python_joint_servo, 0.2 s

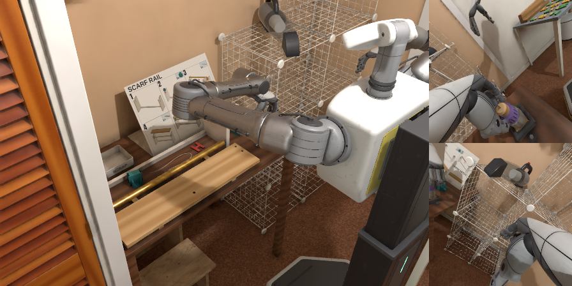R joints 35 139 -81 131 -31 5 137, 355 -512 240, 0 0 -100, 100 0 0, 104, tips 9 -10 133, 25 112 135, 7 113 135, -11 113 131. L joints 83 35 -87 108 89 -40 -11, 535 -94 119, 2 1 -100, 13 99 2, 37, tips 14 -24 134, 25 -78 135, 6 -77 135, -11 -78 131. Torso joints 709. Base. Camera -406 933 1107, 61 -49 -63, -63 -77 -1
right.servo_j([0.604, 2.420, -1.417, 2.280, -0.537, 0.091, 2.385])
right.gripper.move(0.104)
right.move_thumb(0.009, -0.010, 0.133)
right.move_index(0.025, 0.112, 0.135)
right.move_middle(0.007, 0.113, 0.135)
right.move_ring(-0.011, 0.113, 0.131)
left.servo_j([1.440, 0.606, -1.510, 1.883, 1.562, -0.703, -0.198])
left.gripper.move(0.037)
left.move_thumb(0.014, -0.024, 0.134)
left.move_index(0.025, -0.078, 0.135)
left.move_middle(0.006, -0.077, 0.135)
left.move_ring(-0.011, -0.078, 0.131)
torso.move(0.709)
base.move(0.000, 0.000, 0.000)

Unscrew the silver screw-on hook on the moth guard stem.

right.servo_j([0.605, 2.427, -1.412, 2.280, -0.534, 0.100, 2.386])
left.servo_j([1.401, 0.510, -1.346, 1.673, 1.930, -1.013, -0.862])
left.move_thumb(0.014, -0.025, 0.134)
left.move_ring(-0.011, -0.077, 0.131)
torso.move(0.706)
